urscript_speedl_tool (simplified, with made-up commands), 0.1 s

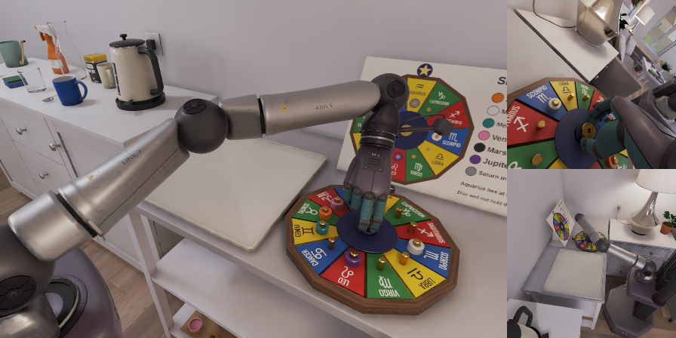R 213 401 427, 0 100 0, -39 0 -92, 25, tips 15 26 125, 24 66 126, 6 66 125, -10 43 57, -22 41 53. Base. Camera 462, -1 55 84, 100 3 0

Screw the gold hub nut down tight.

speedl(in_tool([0.003, 0.002, 0.000, 0.01, 0.03, -0.24]), a=5)
rq_move(228)
set_thumb([0.000, 0.000, 0.000])
set_index([-0.001, 0.010, -0.003])
set_middle([0.000, 0.000, 0.000])
set_ring([0.000, 0.000, 0.000])
set_little([0.000, 0.000, 0.000])
set_base([0.000, 0.000, 0.00])
